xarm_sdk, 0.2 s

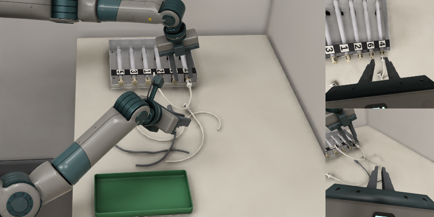R 819 110 125, 55 57 -61, 72 -69 0, 14. L 829 391 78, 21 12 -97, 96 15 22, 38. Camera 722 -1000 1102, 2 76 -65, 100 1 5
right.set_servo_cartesian([819.4, 109.5, 124.8, -180.0, -52.2, 46.3])
right.set_gripper_position(91)
left.set_servo_cartesian([829.0, 391.2, 77.6, 167.1, -4.7, 99.9])
left.set_gripper_position(252)

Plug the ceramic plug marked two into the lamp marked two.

right.set_servo_cartesian([819.1, 109.5, 125.0, -180.0, -52.2, 46.3])
left.set_servo_cartesian([763.4, 387.5, 92.2, 170.1, -4.1, 104.6])
